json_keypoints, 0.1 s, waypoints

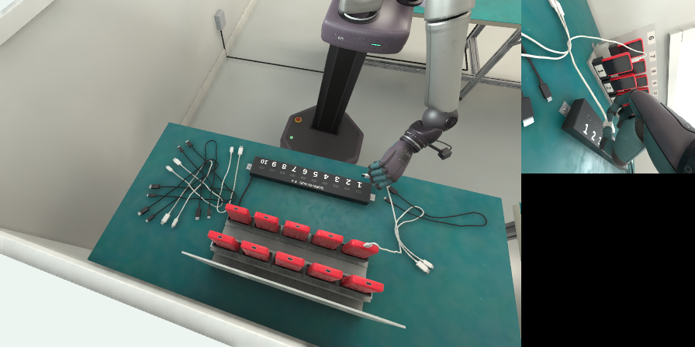R 585 178 81, 13 -56 -82, 99 -2 17, 0, tips 17 36 106, 21 54 108, 7 44 66, -10 42 59, -21 41 53. Base. Camera 985 17 754, -41 -21 -89, -35 93 -6
{"arm": {"points": [569.0, 245.1, 179.2, 574.7, 178.4, 79.1, 594.4, 178.1, 82.4], "thumb": [17.3, 35.7, 106.0], "index": [20.8, 53.9, 107.7], "middle": [6.7, 43.9, 65.9], "ring": [-10.0, 42.1, 58.5], "little": [-21.5, 40.6, 53.1]}, "base": [0.0, 0.0, 0.000]}

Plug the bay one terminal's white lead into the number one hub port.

{"arm": {"points": [557.0, 231.2, 198.9, 572.6, 177.3, 92.3, 592.6, 176.8, 97.5], "thumb": [18.3, 43.3, 102.5], "index": [20.7, 45.5, 102.9], "middle": [6.7, 43.8, 64.9], "ring": [-10.0, 42.0, 59.1], "little": [-21.3, 41.0, 52.2]}}
